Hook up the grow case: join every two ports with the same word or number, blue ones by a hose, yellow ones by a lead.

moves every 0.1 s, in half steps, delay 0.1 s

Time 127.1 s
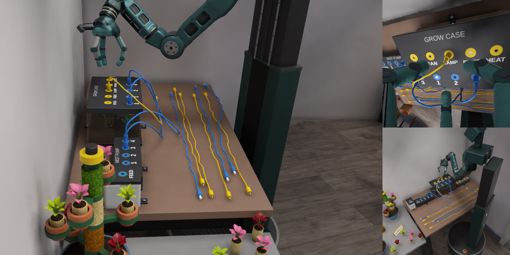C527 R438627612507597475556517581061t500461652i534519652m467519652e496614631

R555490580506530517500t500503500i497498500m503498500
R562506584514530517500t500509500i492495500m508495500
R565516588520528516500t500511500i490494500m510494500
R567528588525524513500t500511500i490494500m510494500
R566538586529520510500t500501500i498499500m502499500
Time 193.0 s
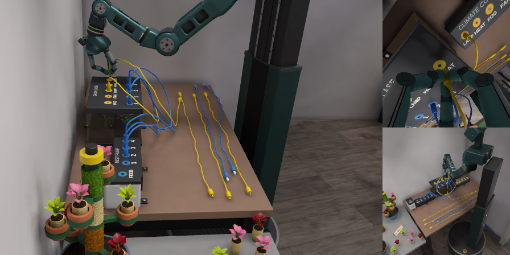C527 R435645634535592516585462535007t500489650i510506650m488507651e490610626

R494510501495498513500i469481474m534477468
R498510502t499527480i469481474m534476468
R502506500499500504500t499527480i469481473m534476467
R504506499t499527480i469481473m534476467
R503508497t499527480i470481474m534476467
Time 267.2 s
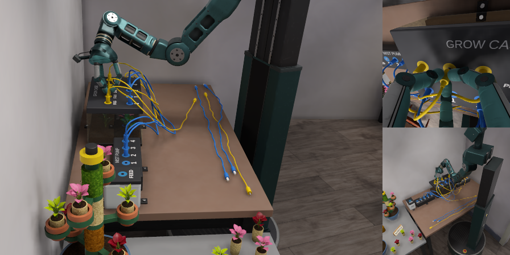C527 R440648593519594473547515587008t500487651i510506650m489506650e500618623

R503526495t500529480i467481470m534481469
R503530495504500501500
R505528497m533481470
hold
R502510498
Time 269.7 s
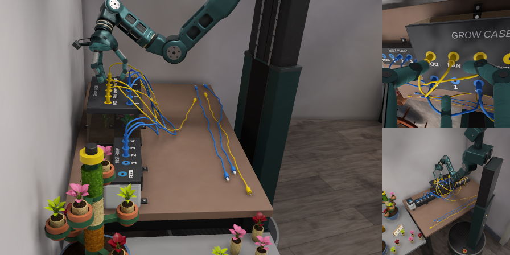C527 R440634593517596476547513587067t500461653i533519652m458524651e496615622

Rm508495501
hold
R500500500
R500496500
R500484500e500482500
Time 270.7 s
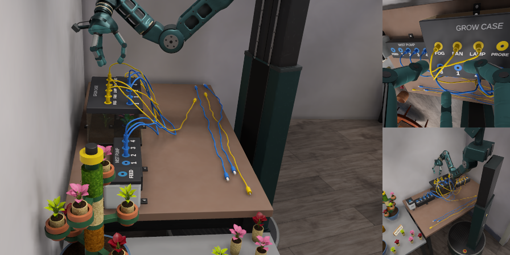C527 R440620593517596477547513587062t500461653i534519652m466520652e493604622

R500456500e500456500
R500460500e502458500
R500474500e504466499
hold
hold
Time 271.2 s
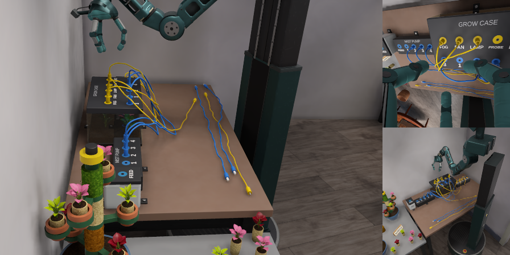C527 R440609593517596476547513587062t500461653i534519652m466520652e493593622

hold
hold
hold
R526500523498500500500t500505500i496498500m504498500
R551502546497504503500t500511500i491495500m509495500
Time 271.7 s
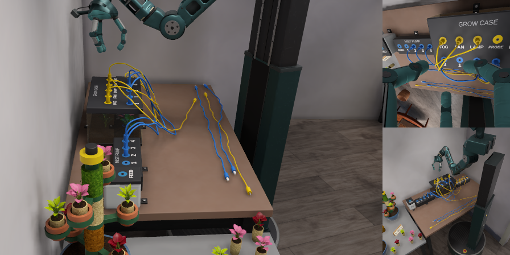C527 R440610593517596477547513587062t500461653i534519652m466520652e494593622

R570506566495510507500t500512500i490494500m510494500
R579510577496516511500t500512500i490494500m510494500
R582516582497520515500t500505500i496498500m508495500
R582520580498522519500t500504500i496498500m504498500
R581524576502524520500i499499500m501500500
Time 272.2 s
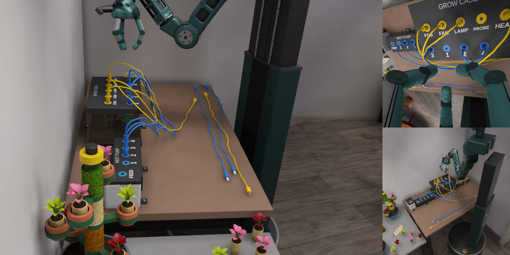C527 R457612610506596472554520582033t500476653i522513652m478513652e511604630

R578530575508524519500t500507498i491495497m507496497
R578534575514522515500t500501500i498499500m501499500
R576538575516520515500
R576544573520518514500t500497501
R573548572523518511500
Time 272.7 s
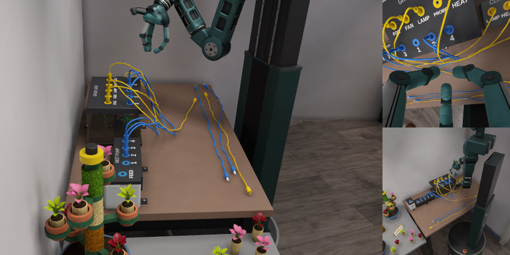C527 R476619630484597479566526571025t500479652i518510652m482511652e538613628

R573552568526518508500
R570556566530518506500
R568562565534516505500
R567568561535514502500
R564574555537514500500
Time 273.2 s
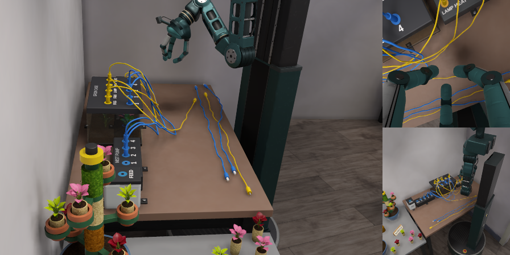C527 R494633648474596505575517564027t500478653i519511652m481511652e557613611

R561578552538514498500
R556580547540512495500
R552580540539510493500
R547582535539510491500
R541582530539510491500
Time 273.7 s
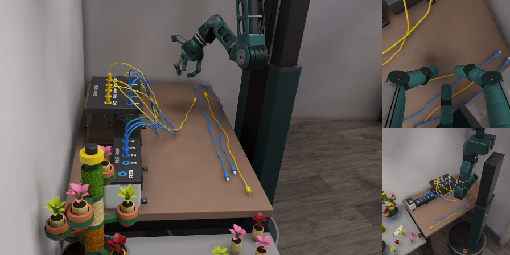C527 R509652662477590538582496558028t500478653i519511652m481511652e564607590

R536580523539510491500
R530578516541508489500
R525572511538508487500
R522566507537506490500
R517554504533506491500
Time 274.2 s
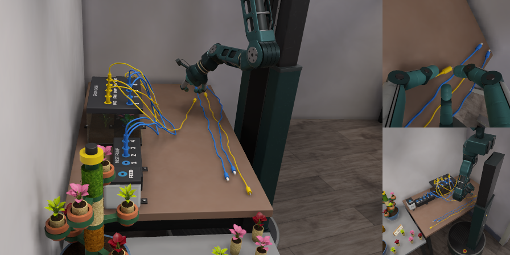C527 R518671668489573567585472545028t500478653i519511652m481511652e572602584

R511544504527504492500
R503530503520502496500
R500522502512500499500
hold
R498504500
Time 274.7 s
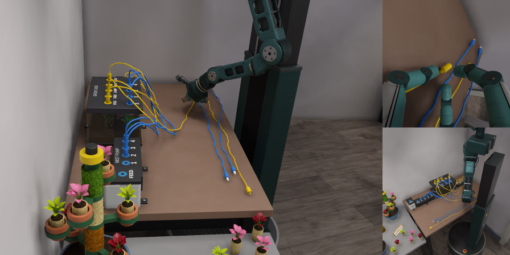C527 R521681670494558581584459535028t500478653i519511652m481511652e584603597

hold
hold
R502506510500500498500
R505510521
R504510528
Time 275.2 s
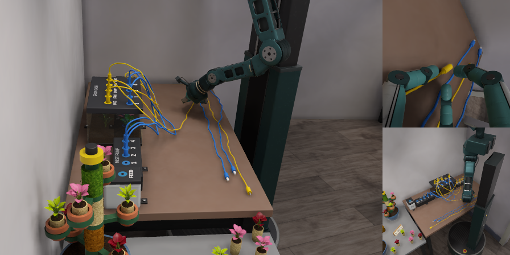C527 R521682670494557582584459535028t500478653i519511652m481511652e582603597

R504508526
R502508526500500500500
R504516526
R503520524
R504518516
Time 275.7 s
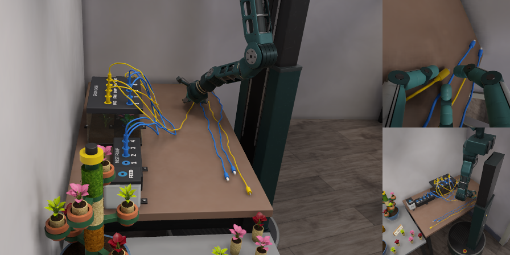C527 R522685677495558582584459534028t500478653i519511652m481511652e569606591

R502514508
hold
Rt500502500i497498500m501500501
Rt500504500i496498500m502499501
Ri496498500m502499501
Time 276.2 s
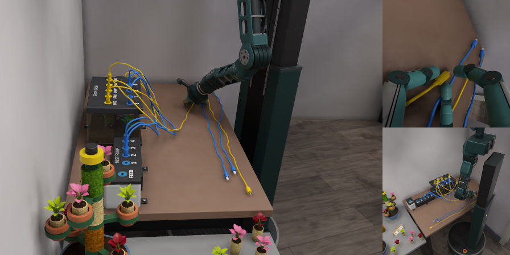C527 R523687679495557582584458534025t500480652i519511652m482510651e566607592

Rt500503501i497498500m502499501
Rt500501500i497498499m501499500
Rt500505498i492495496m506496497
Rt500509496i487493493m512493494
Rt500509496m512493494
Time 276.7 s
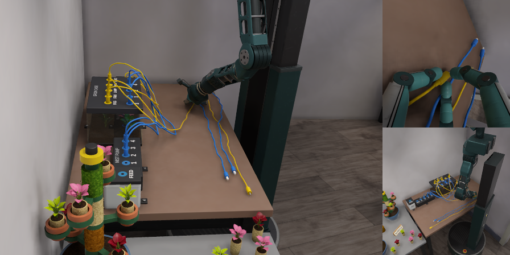C527 R523687679495557582584458534014t500484652i512507651m486508651e566607592

hold
Rt500508496
hold
R498502498
R498496498
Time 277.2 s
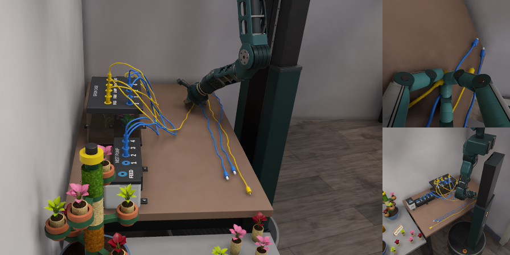C527 R523687680495557582584458534005t500486651i503502646m488507651e565607592

R496486499500500502500
R488474503501500504500
R479464509502500508500t500505498i502501502m507496497
R463454519503500514500
R447448528504498520500
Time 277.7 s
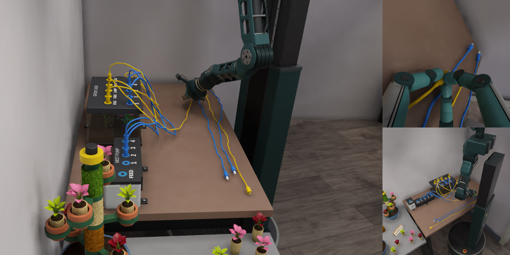C527 R520681681493557582586462534006t500485651i504502647m487507651e567606591

R432444534504496526500t500503499i504502502m504498498
R422442536503496530500
R417444533503496530500
R416444529503494532500
R415446525501492533500
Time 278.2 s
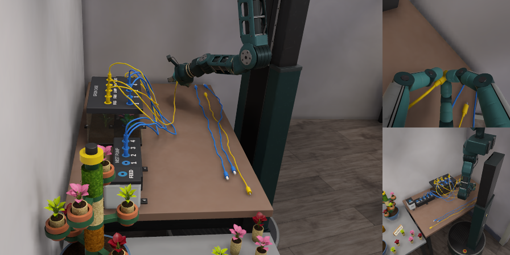C527 R500667689478551583592482536009t500485652i507504649m487507651e567609598

R413446524501490533500t500504498
R410448520501490533500
R410452518500490535500
R410458518498490535500
R414466517498490535500
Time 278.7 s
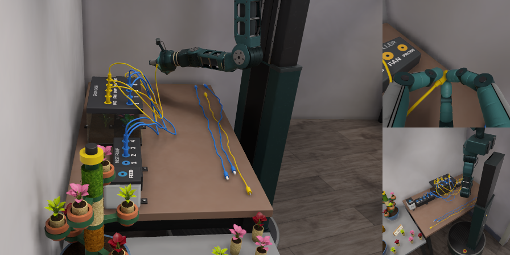C527 R477653694457541580590510543009t500485652i508504649m487508651e562612608

R423486515497494531500
R438510514495498526500
R456540512493502516500
R474562510494506508500
R491574506496508501500
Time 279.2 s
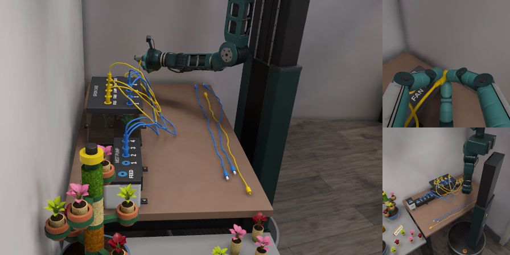C527 R460656698447534578585531544009t500485652i508504649m487508651e551614620

R498574502497508497500
R500564498499506494500
R497550497499504494500
R495534497
R493520497
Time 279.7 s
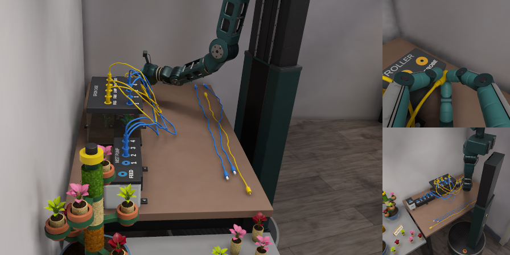C527 R459672698453537580588529538009t500485652i508504649m487508651e543613627

R496510499
R498504498
hold
hold
R496504501t500503499
R492506502t500502499i502501501m503498499
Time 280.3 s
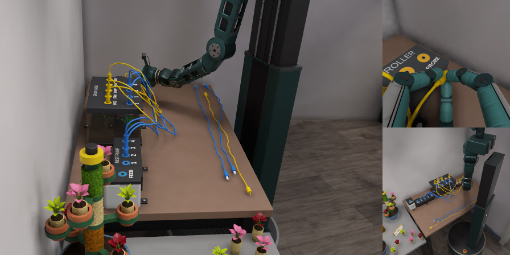C527 R458674698453537580588529538009t500485652i508504649m487508651e540613629

R490508502500502500500
R492508500
R493508497502502500500
R493508497
R491510498
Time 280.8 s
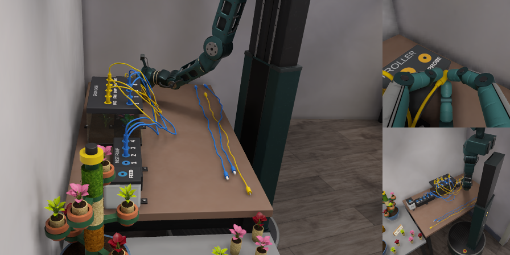C527 R457675698454537581588529537010t500485651i509505650m487508652e537612631

R491512498
hold
Rm502499499
hold
hold
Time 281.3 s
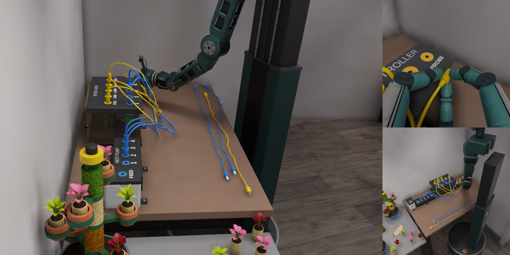C527 R456676698454536581588528537012t500485651i512507651m487507652e535612632

R502496502t500508497i489494495m510494495
R509488502t500518491i478487486m521488486
R511476504495500503500t500526483i469482474m531482474
R513464503490500508500t500521488i475486481m526485481
R512454506483500514500t500518490i478488484m523487484
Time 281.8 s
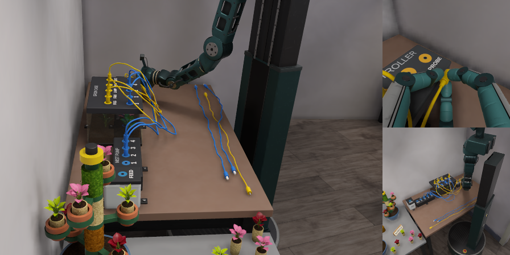C527 R457674698454537580588529537008t500487651i509505650m488507651e539613629

R508454506477500517500
R503458505475498516500
R499464504474496512500
R499468504475496508500
R497468505475496506500
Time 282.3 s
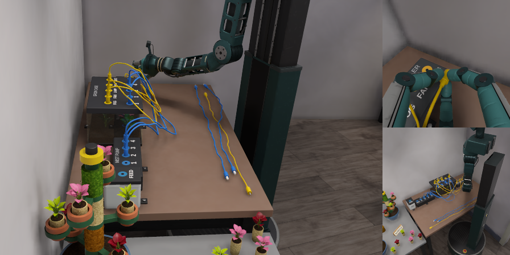C527 R458663699448546571583546531008t500487651i509505650m488507651e547614624

R496472501476494503500
R494474501476494501500
R492476502473492500500
R488476503471492498500
R488478501468492495500
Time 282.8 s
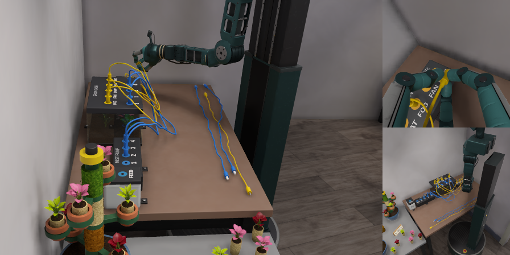C527 R457656699443559557580554524008t500487651i509505650m488507651e547614624

R485482499465492491500
R483488498464490487500
R481494496465490483500
R478502495465492481500
R478508493465496481500
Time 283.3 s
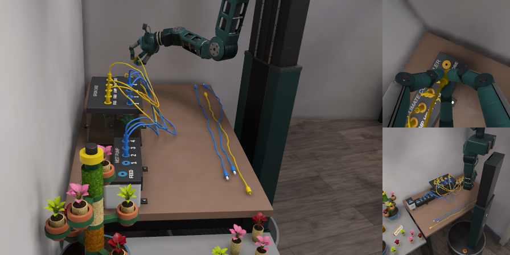C527 R453653698446578532584552515008t500487651i509505650m488507651e541613632

R477514491465498481500
R477518491467498481500
R477522491467500481500
R479526490467504479500
R481530490467508481500
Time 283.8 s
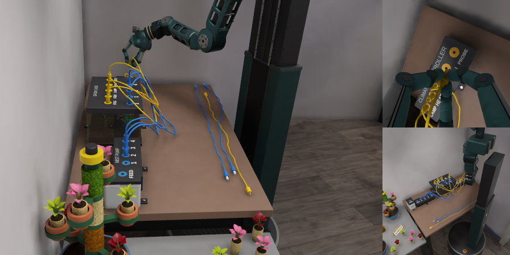C527 R448657695460592505592540503008t500487651i509505650m488507651e530609643

R481532490469512482500t500521488i475486481m526485481
R484534491470516484500t500520488i477486482m525486482
R486532493472518486500t500519489i477487483
R490528494479516490500t500522486i474485479m527484479
R495524495487514495500t500521487i475486480m526485480
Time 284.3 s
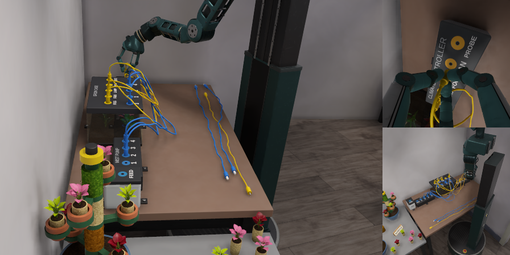C527 R444666692474595482596523483008t500487651i509505650m488507651e520602653

R499514496493508497500t500518490i479488484m523487484
R500504498
hold
hold
R499504506500500502500t500520488i476486482m525485482
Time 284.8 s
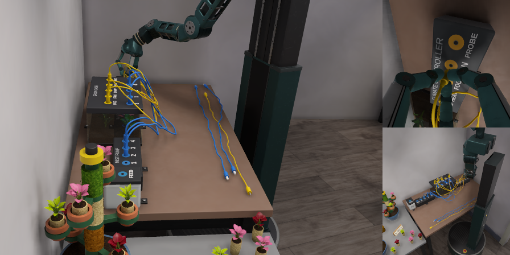C527 R443669692476594477595519476008t500487651i509505650m488507651e518601654

R500508510501500504500i476486481m526485481
R499510506t500521488
R500510498
R499508494
R501508494
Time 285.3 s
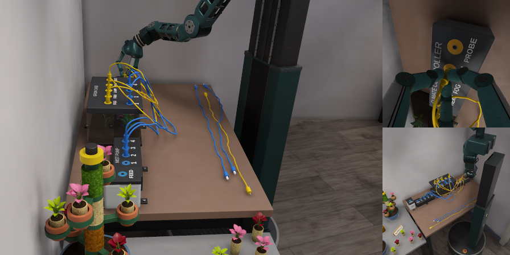C527 R443670693474594478595520476008t500487651i509505650m488507651e518600655

R501510496502500500500
R502516498503500497500t500522487i474485479m527484479
R500520498503500495500t500525484i471483475m531482475
R499524496503500493500t500528481i468482471m533481471
R499528496503500495500t500529480i467481469m535480469
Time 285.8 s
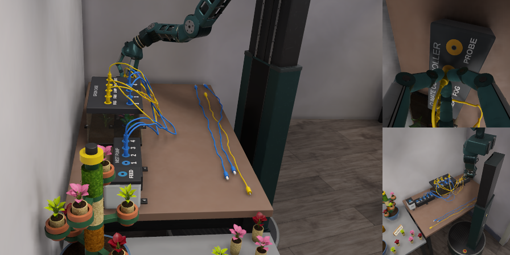C527 R443672693475595479595520476007t500487651i509505650m489507651e517600655

R501530494503500495500
R499526494
hold
R499512496
R500498498
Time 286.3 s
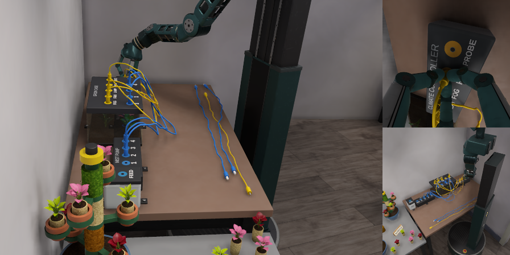C527 R443674692477595481595519476007t500488650i509505650m489507650e516599656

R500496500
hold
Rt500526484i470483474m532482474
Rt500525484i471483475m531482475
Rt500524485i472484476m530483476
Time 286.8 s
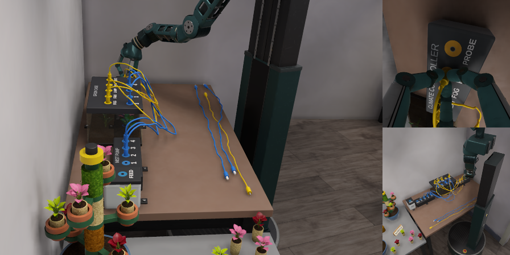C527 R443673692478596481596517476007t500488651i509505650m489507650e517600655

Rt500517490i480488485m522487484
Rt500502498i496498497m506496496
Rt500492501i509505502m494504501
Rt500490502i511506503m492505502
Rt500491502i511507503m492505502
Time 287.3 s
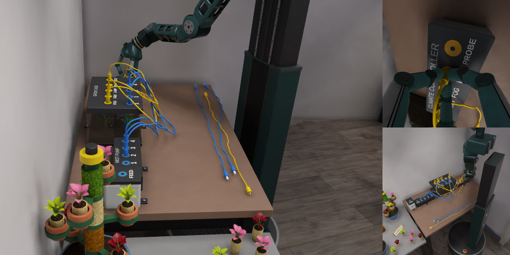C527 R443673692478596481596517476011t500485651i511506650m487507651e517600655

Rt500496501i506503501m493504502
Ri501501500m494503501
R500498498t500498500i502501500m493504501
R500486498t500493500i507504500m489506500
R500470500t500487500i512507500m484509500
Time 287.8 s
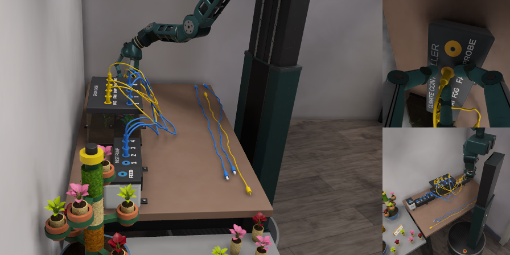C527 R443673693478596481596518476031t500476653i520511652m478512653e517600655

R503452503t500486500i513507500m482511499
R508440508m484509499
R510424510
R517420511
R534442513507496496500m505497501
